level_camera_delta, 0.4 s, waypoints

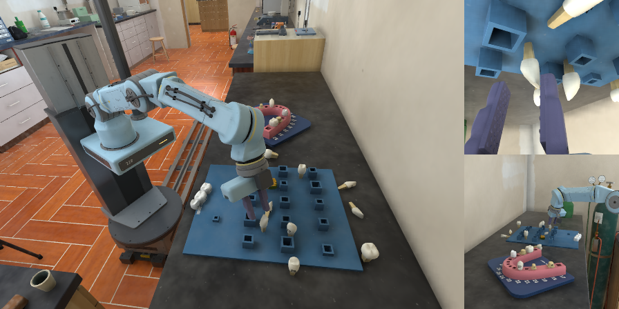R 47 418 347, 23 91 -35, 84 0 55, 29. Camera 491, -4 61 79, 100 6 0

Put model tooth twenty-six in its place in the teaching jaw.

R504525488500500500500
